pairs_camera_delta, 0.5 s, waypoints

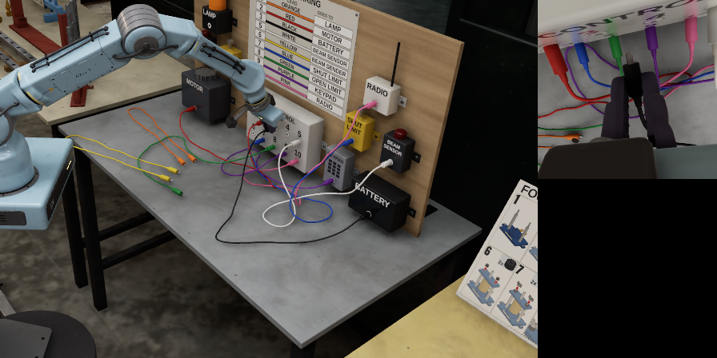R -3 -150 1794, 27 62 74, 64 45 -62, 12. Base. Camera 1004, 5 -84 -55

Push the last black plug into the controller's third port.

position x=+3 y=+0 z=+7 rotation rx=-0.1 ry=+0.0 rz=-0.2 grip=-12 | base forward=+0 left=+0 turn_left=+0.0
